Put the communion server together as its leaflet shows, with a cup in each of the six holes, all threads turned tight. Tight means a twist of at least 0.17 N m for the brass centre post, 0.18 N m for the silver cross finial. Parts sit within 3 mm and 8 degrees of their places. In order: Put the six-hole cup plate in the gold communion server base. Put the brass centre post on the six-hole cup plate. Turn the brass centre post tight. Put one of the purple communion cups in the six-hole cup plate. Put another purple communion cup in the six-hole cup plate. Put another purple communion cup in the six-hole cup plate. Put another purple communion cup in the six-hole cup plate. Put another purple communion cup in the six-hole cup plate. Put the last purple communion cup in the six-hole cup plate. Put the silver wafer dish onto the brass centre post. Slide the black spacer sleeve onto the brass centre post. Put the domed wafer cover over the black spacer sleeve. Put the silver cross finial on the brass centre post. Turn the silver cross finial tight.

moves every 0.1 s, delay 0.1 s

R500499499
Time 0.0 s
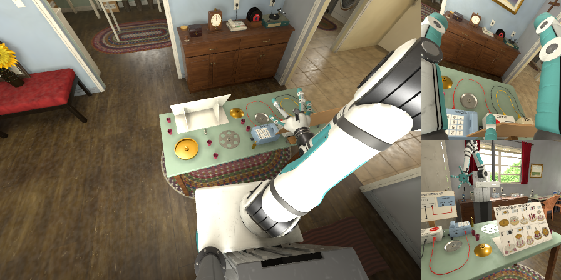C558 R591637380494507600590543502158t500410647i585472647m553573647r447573647l415472647e569536293

B501504500
B505515500
B510530500
B514543500
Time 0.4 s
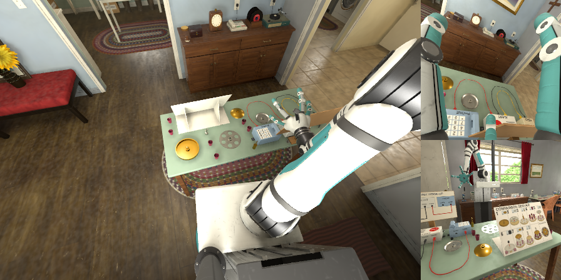C558 R590637380494507600590544503158t500410647i585472647m553573647r447573647l415472647e569537294

B517552500
B518555501
B517552501
B514544500
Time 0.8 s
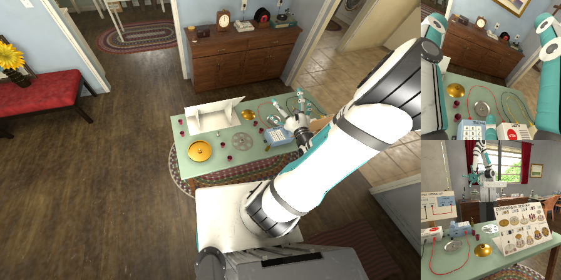C558 R591636380494507600590543502158t500410647i585472647m553573647r447573647l415472647e570536293

R503500499 B511532500
B506518500
hold
hold
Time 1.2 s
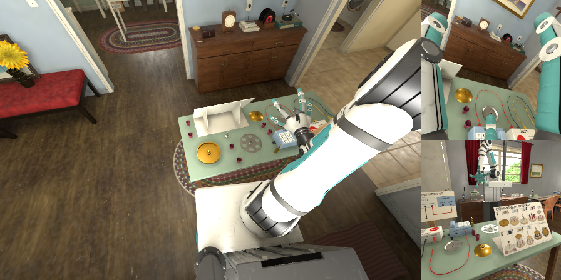C558 R592636380494507600590543502158t500410647i585472647m553573647r447573647l415472647e571536293

hold
hold
hold
hold
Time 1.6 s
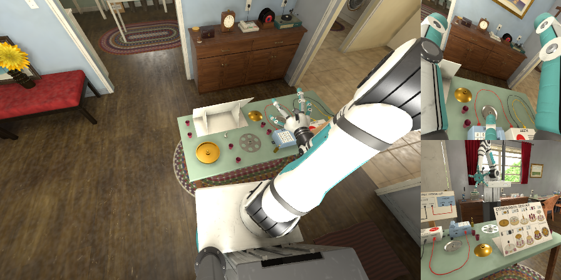C558 R591637380494507600590543502158t500410647i585472647m553573647r447573647l415472647e569536293

hold
hold
hold
R500502499e500503500
R500508499e500509500
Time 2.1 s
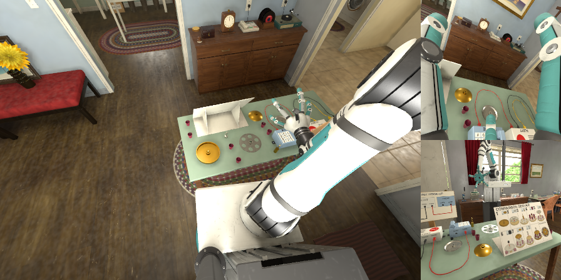C558 R591637380494507600590543502158t500410647i585472647m553573647r447573647l415472647e569537294

R500514500e500515500
R500519500e500520501
R500524499e503523503
R500525499e504524504
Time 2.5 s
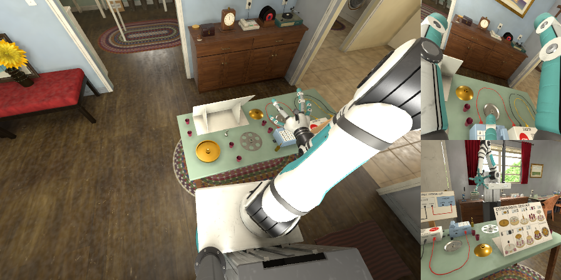C558 R591637380494507600590543502158t500410647i585472647m553573647r447573647l415472647e570536294

R500522499e502522502
R500520500e500521500
R499520499e499521500
R499520499e500521500
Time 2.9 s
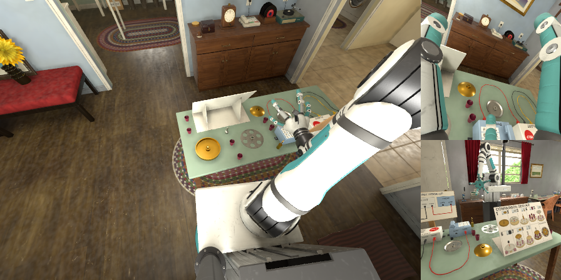C558 R591638380494507600590543502158t500410647i585472647m553573647r447573647l415472647e571537295

R500519499e499520499
R500521500e500521500
R500521500e500522500
R500520499e500521500
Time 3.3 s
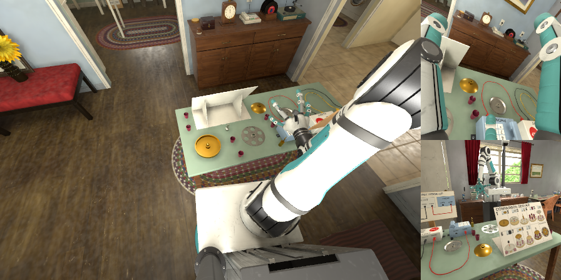C558 R591638380494507600590543502158t500410647i585472647m553573647r447573647l415472647e571536295

R500519499e500520499
R500520499e500520500
R500520500e499520499
R500520500e499521499
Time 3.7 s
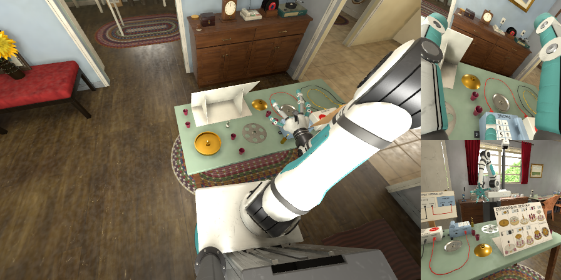C558 R591638380494507600590543502158t500410647i585472647m553573647r447573647l415472647e571538295

R500519499e498520498
R500516499e496518496
R500510499e495513496
R499504499e497506498
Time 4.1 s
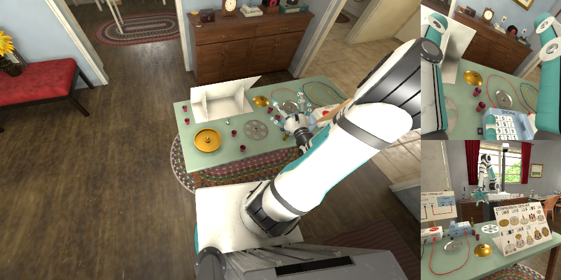C558 R591637380494507600590543502158t500410647i585472647m553573647r447573647l415472647e569536293

hold
hold
hold
hold
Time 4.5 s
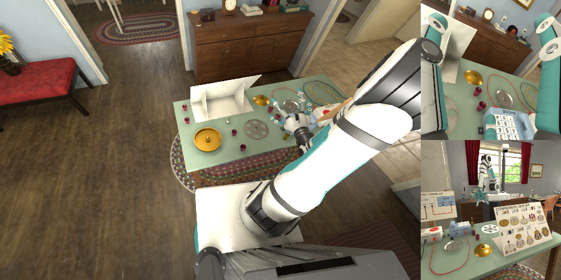C558 R591636380494507600590543502158t500410647i585472647m553573647r447573647l415472647e569536293

R488493504499495501500t500501500i499500500m499499500r501499500l501500500
R475486508498490502500t500505500i495502500m497496500r503496500l505502500
R464485508496486503500t500508500i492503500m495493500r505493500l508503500
R458489507494484503500t500510500i491503500m494492500r506492500l509503500
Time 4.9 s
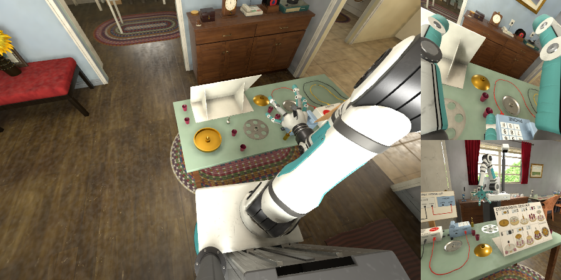C558 R581632383481510598588546512154t500415647i581474647m550569647r450569647l419474647e564534290

R455493505492483503500t500510500i490503500m494492500r506492500l510503500
R456496503491484503500t500508500i490503500m494492500r506492500l510503500
R457499499489484503500t500506500i490503500m494491500r506491500l510503500
R458502496488485502500t500505500i490503500m494491500r506491500l510503500
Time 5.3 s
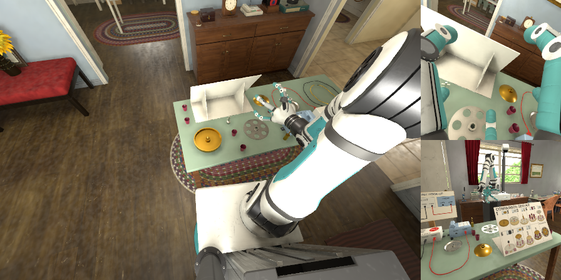C558 R561631384458521588581553526130t500426647i569478647m542559647r458559647l431478647e556531286

R460505494487486501500t500506500i490503500m494491500r506491500l510503500
R462507492486487500500t500507500i490503500m493491500r506491500l510503500
R465510490486487499500t500508500i490504500m493491500r507491500l510504500
R468512488485488498500t500508500i489504500m493491500r507491500l511504500
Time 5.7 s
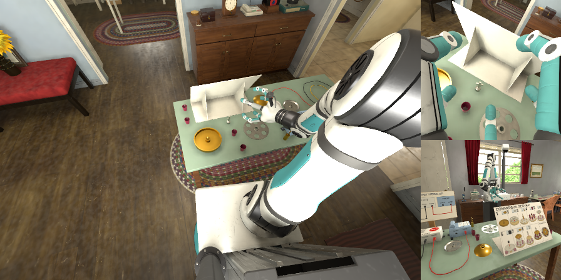C558 R544635380443537573576558530107t500434647i557481647m535548647r465548647l443481647e550529282

R471514486484489496500t500508500i489504500m493491500r507491500l511504500
R473516485484490495500t500508500i489503500m493491500r507491500l511503500
R476518485485492494500t500508500i489503500m493490500r507490500l511503500
R479519484485493493500t500509500i489504500m493490500r507490500l511504500
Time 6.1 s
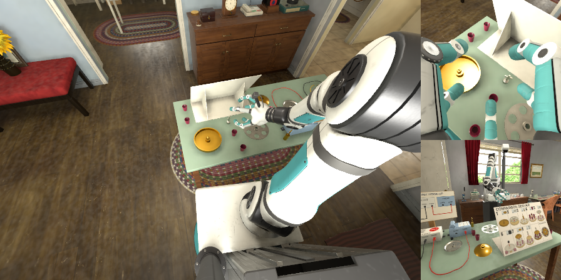C558 R532642374437556553576560527083t500444647i545485647m527538647r473538647l455485647e547529280

R482520483484493491500t500510500i488504500m493490500r507490500l512504500
R485521484485494490500t500511500i488504500m493491500r507491500l512504500
R487523485486495488500t500512500i494502500m496495500r504495500l506502500
R489524486487495487500t500512499i495502499m497496499r503496499l505502499
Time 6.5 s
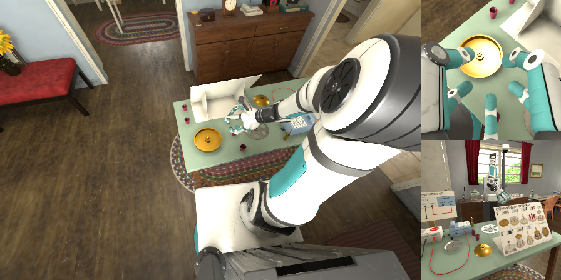C558 R525652366443575533582553521057t500457647i532490647m519527647r480527647l468490647e545529280

R492524487488496486500t500511499
R494524489489497485500t500506500
R494525491492497483500t500505500i499500500m500499500l501500500
R494526494494497482500t500502500i495501499m498496499r503496499l505501499
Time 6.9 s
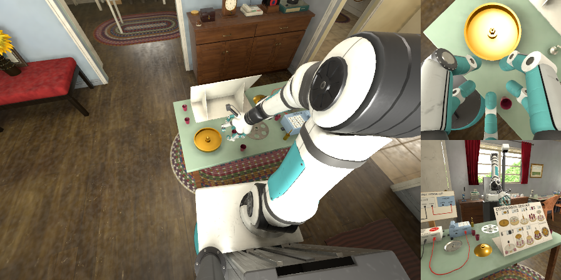C558 R522664361461590518591536519048t500467647i530491646m518525646r482525646l470491646e543529285

R492526499497496482500t500508497i487504495m492489495r508489495l513504495
R488526503500496482500t500502499i498500499m499499499r501499499l502500499
R480527503502494484500t500500501i504499501m502503501r498503501l496499501
R473526503504493486500
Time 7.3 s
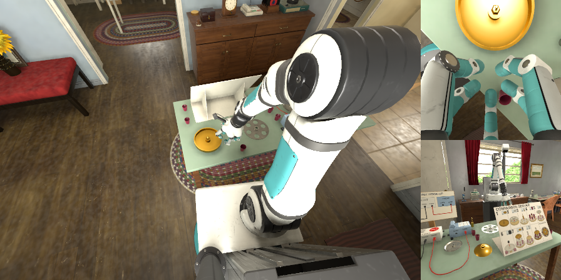C558 R517676362484598514596512525038t500471645i525492645m515521645r485521645l475492645e537532294

R470520507507493491500t500498501
R472513511510494496500
R483506508507496499500
hold
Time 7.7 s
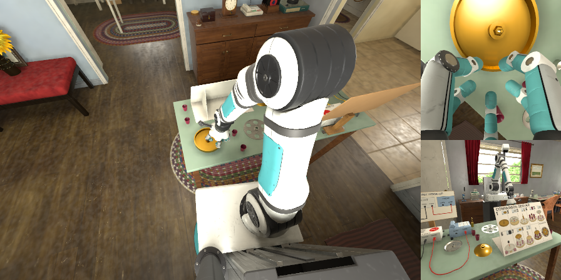C558 R506683366492597523594500534045t500469647i529491646m518525646r482525646l471491646e530535300

R501499499501500501500
hold
hold
R501499500
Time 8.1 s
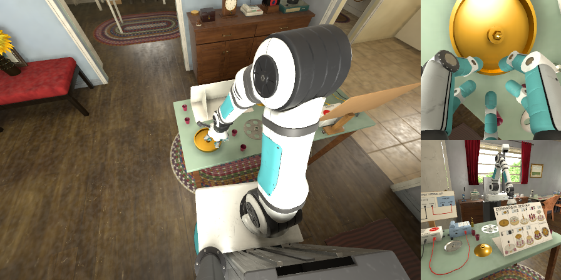C558 R506682366491597524594500534045t500469647i529491646m518525646r482525646l471491646e530535300

hold
R506497502501500500500
R517492507503499499500
R529488513506497498500
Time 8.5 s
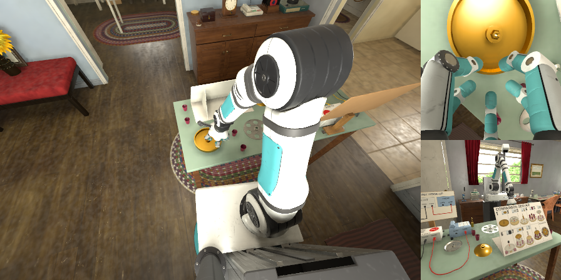C558 R509681367491596526594499534045t500469647i529491646m518525646r482525646l471491646e531534299

R540488518508497497500
R546490521509497496500
R548492523508497495500
R548494524505497494500
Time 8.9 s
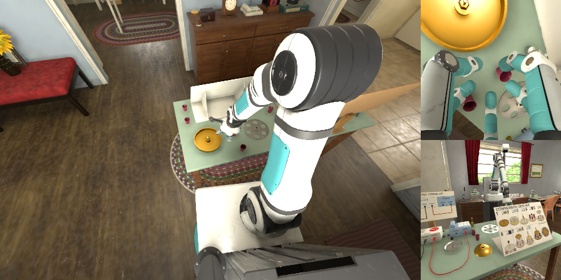C558 R526677377495593537592490538045t500469647i529491646m518525646r482525646l471491646e537533298

R548496526501496493500
R549500526498495493500
R549504527495495494500
R548509526492495494500
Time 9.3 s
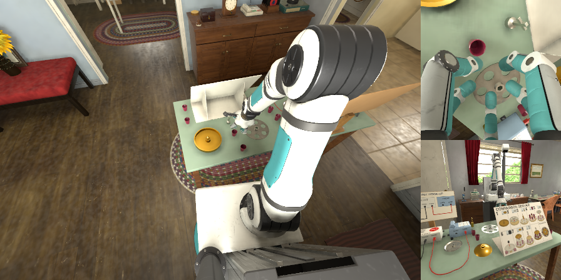C558 R547677388501594535588483545045t500469647i529491646m518525646r482525646l471491646e543536306

R546513524488494495500
R544517521486493497500
R540520518484492499500
R534522515484493500500
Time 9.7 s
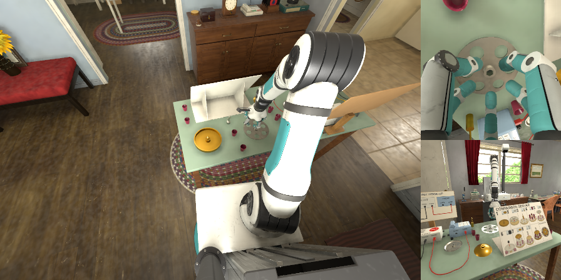C558 R563683396502598518582488555045t500469647i529491646m518525646r482525646l471491646e549543316

R526523511486494501500
R517519507490495501500
R508510502
hold
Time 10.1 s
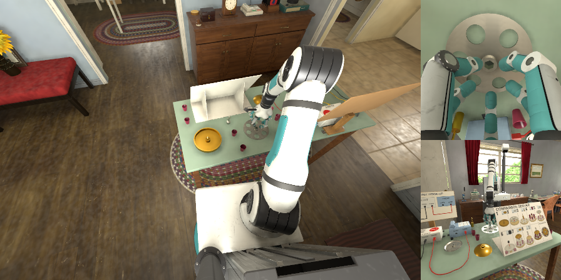C558 R573693400500600500577500563045t500469647i529491646m518525646r482525646l471491646e556557330

hold
hold
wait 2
R500498499
hold
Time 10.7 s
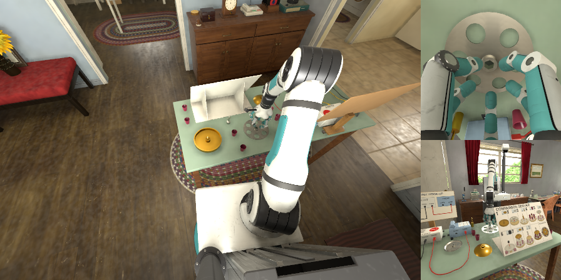C558 R573693400500600500577500563045t500469647i529491646m518525646r482525646l471491646e556557330

hold
hold
R501510498
R501521497
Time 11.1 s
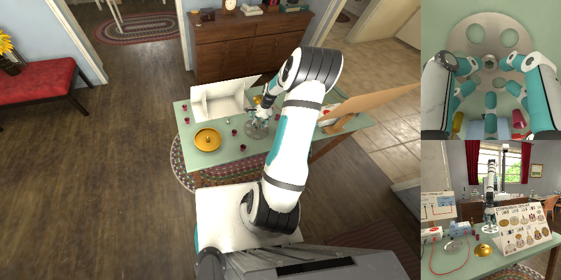C558 R573694400500600500577500563045t500469647i529491646m518525646r482525646l471491646e557557331

R501526497
R501523499t500502500i499500500m500499500r500499500l501500500
R501517499t500505500i496501500m498497500r502497500l504501500
R500510499t500508500i493502500m495494500r504494500l507502500
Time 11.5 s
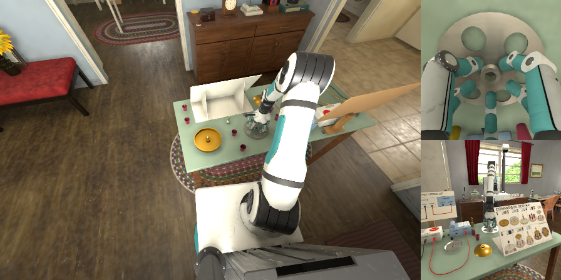C558 R573704399500600500577500563043t500471647i529491646m518524646r483524646l471491646e558563335

R500504499t500510500i490503500m494492500r506492500l510503500
R500501499t500502499i498501499m499498499r501498499l502501499
Rt500509496i488504494m493490494r507490494l512504494
Rt500515491i479507487m487482487r513482487l521507487
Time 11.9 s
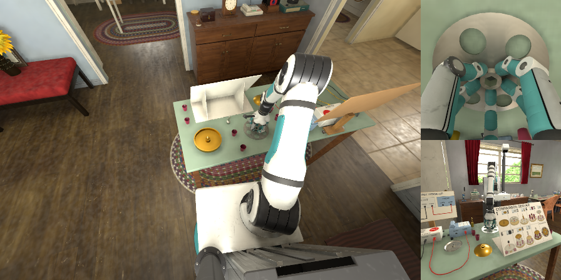C558 R573705399500600500577500563028t500478645i521493645m513518645r487518645l478493645e558564336

Rt500515493i481506490m488484490r512483489l520506489
Rt500512494i484505492m490486492r510485491l517506491
hold
Rt500512494l516507491
Rm490487491r510484491l517508491
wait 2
R497486498500498500500
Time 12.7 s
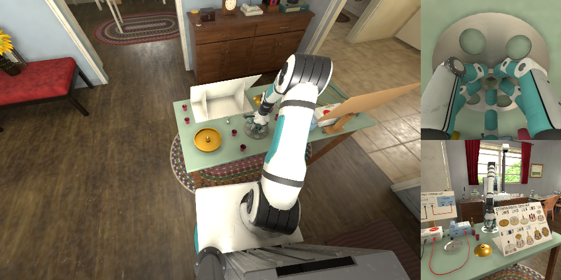C558 R573705399500600500577500563024t500481645i518494644m512516645r488517645l481493645e558564336

R492473496500496500500
R479467493500490500500t500513493i483505490m489485490r510483488l518509489
R467470489500485500500
R460474488500483500500t500515491i481506488m488483487r512480486l520510486
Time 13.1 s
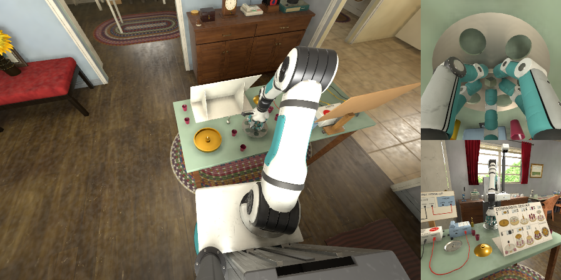C558 R565694397501600500568499573024t500481645i518494644m512516645r488517645l481493645e552555329

R458478488500482501500t500517490i478507486m486481485r513478484l523511484
R457483487499482501500t500518489i477507485m485480484r514477483l524511483
R458487487499482500500r513477483
R458491488500482500500
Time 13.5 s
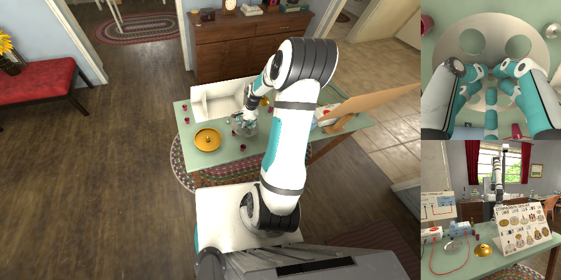C558 R549687392500600500549500587023t500481645i518494644m512515644r489517645l481493645e546549324

R459493489500482501500
R459495488500482501500
R459497487500482500500
R460500487500482500500m485481485l523512484
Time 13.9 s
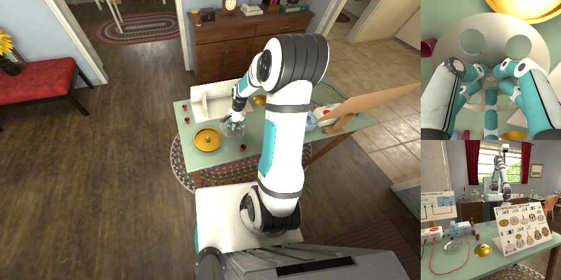C558 R529684387501600500521500598023t500481645i518494644m512515644r489517645l481493645e536545319

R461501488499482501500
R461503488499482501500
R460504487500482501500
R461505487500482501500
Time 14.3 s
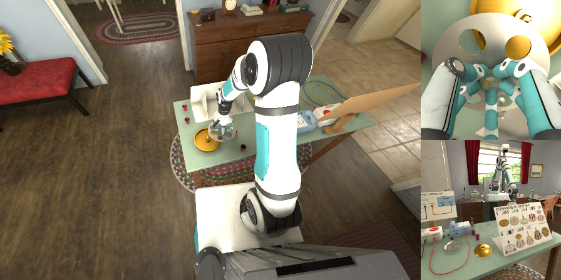C558 R511686381500600500494500600023t500481645i518494644m511515644r489517645l481493645e528545318

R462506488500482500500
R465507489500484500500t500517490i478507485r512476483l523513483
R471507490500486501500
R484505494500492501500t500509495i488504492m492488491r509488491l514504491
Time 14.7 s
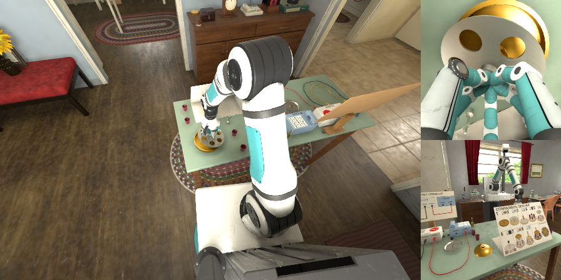C558 R497689378501600500472500596003t500490640i508497638m505507639r494508639l491498639e522547318

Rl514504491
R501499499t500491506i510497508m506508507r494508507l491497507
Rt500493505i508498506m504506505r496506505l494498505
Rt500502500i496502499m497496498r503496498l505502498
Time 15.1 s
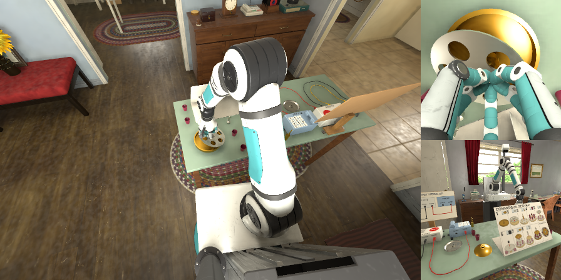C558 R495690377500600500468500595013t500484644i513495644m508511644r492512644l487496644e520547318

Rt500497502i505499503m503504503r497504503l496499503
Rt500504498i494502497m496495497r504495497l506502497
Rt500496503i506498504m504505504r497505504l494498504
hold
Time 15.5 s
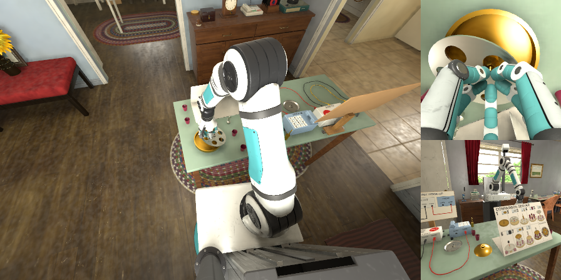C558 R495690377500600500468500595010t500486644i512496644m507510643r493510644l489496644e520547318

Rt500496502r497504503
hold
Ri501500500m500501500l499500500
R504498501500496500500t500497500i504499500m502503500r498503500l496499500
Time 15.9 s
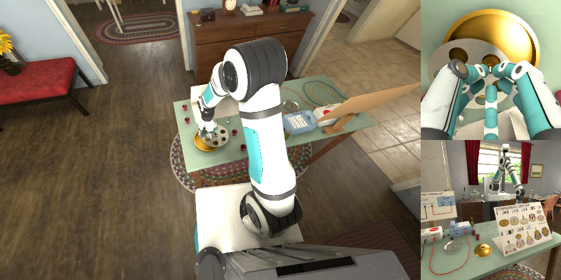C558 R495690377500600500468500595019t500482646i517494647m511514646r490514646l483494647e520547318

R510497504500490500500t500493500i507498500m504506500r496506500l493498500
R514497505500486500500t500490500i510497500m506508500r494508500l490497500
R515497506500485500500t500490500i510497500m506509500r493509500l490497500
R514496506500485500500
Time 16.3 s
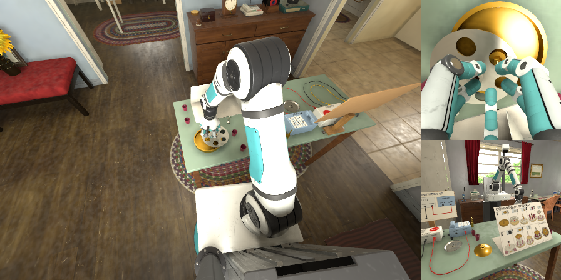C558 R499689379500600500451500587037t500473646i525492646m515521646r485521646l475492646e522547319

R514496506500485500500
R514496506500485500500l498499500
R514496506500485500500
R511497504501489500500
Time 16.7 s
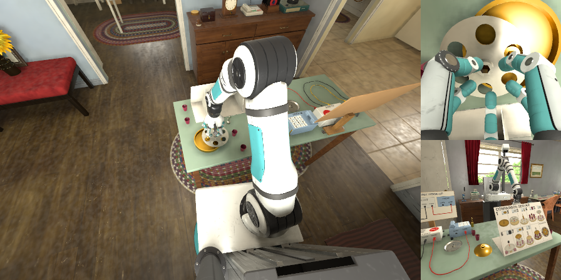C558 R505688382500600499433501574045t500469647i529491646m518525646r482525646l471491646e525547319

R505498501501495500500
hold
R501499499
hold
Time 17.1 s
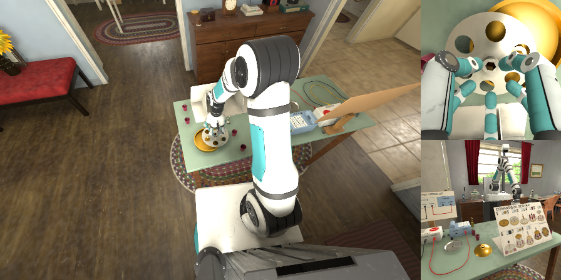C558 R506688382500600500430500571046t500469647i529491646m518525646r482525646l471490646e526547319

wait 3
R502500500
hold
R501499499
hold
R501501499
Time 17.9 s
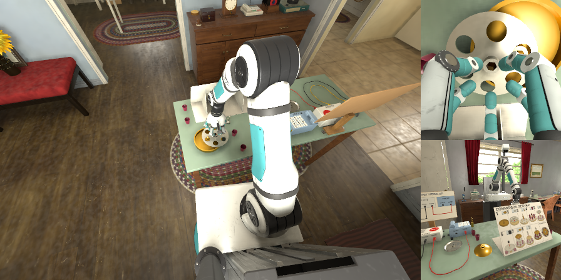C558 R506688382500600500430500571046t500469647i529491646m518525646r482525646l471490646e526547319

R500509499
R500516499499499501500
R500520499
R501519500t500502500i498501500m500499500r501499500l502501500
